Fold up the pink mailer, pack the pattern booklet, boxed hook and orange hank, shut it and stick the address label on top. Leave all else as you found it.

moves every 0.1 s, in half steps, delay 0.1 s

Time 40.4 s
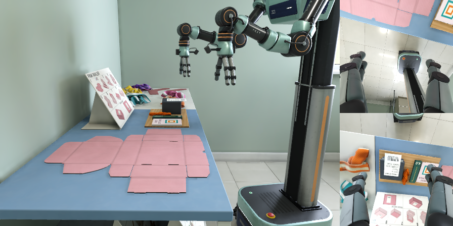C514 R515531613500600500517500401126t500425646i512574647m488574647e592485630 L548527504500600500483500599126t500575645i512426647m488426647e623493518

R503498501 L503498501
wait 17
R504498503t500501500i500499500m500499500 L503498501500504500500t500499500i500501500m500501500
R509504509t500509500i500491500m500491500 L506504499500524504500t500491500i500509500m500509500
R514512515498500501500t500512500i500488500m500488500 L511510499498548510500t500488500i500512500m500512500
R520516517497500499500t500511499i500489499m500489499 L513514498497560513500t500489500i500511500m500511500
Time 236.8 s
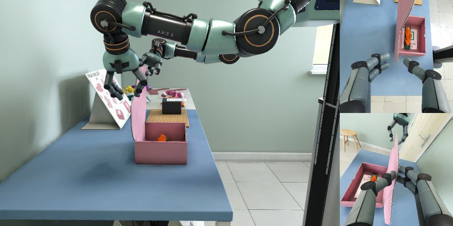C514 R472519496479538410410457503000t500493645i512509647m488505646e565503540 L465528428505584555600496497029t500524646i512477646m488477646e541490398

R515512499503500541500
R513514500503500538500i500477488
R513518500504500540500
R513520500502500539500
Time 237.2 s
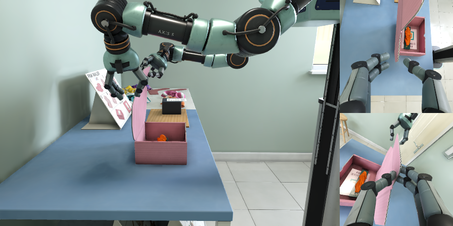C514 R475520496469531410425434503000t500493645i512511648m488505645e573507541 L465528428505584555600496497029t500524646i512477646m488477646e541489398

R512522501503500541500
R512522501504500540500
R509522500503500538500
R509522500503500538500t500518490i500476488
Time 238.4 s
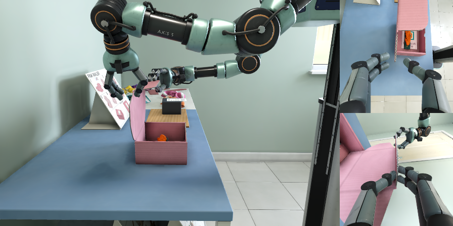C514 R479529496455501411496400500000t500493645i512509647m488507646e582511539 L465528428505584555600496497029t500524646i512477646m488477646e541490398

R498520501502500539500
R498518501502502539500
R496518502502500539500
R496518502502500539500
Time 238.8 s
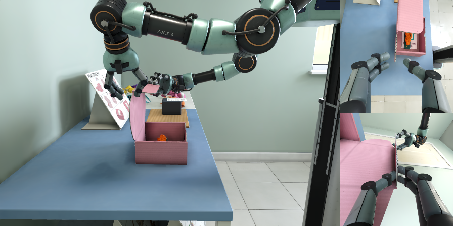C514 R478532496456488411527404499000t500493645i512508647m488507646e576509538 L465528428505584555600496497029t500524646i512477646m488477646e541490398

R496516500503500537500
R498510501503500523500
Rt500517491m500486493
R503502501
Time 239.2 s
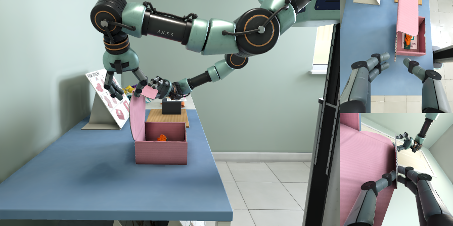C514 R477535496460480411547412499000t500493645i512508647m488507646e568506537 L465528428505584554600496497029t500524646i512477646m488477646e541490398

hold
hold
Rt500513494i500483492m500489496
Rt500505498i500494498m500496499
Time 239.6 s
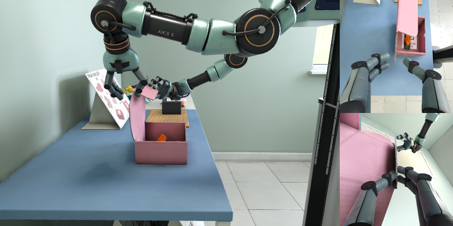C514 R477535496460480411547412499000t500493645i512508647m488507646e568505537 L465528428505584555600496497029t500524646i512477646m488477646e541490398

Rt500499500i500501500m500501500
Rt500498500i500502500m500502500
Rt500497499i500503499m500503499
Rt500496500i500503499m500503499
Rt500490500i500507498m500510499
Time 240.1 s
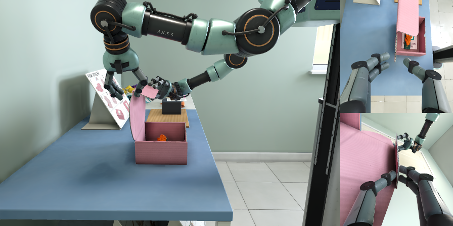C514 R477535496460480411547412498005t500490645i512514648m488512646e568505538 L465528428505584554600496497029t500524646i512477646m488477646e541490398

Ri500506499m500510500
Rt500493500i500504498m500509500 L503498501
Rm500502501
R503496501499500498500t500494500i500502498m500502500
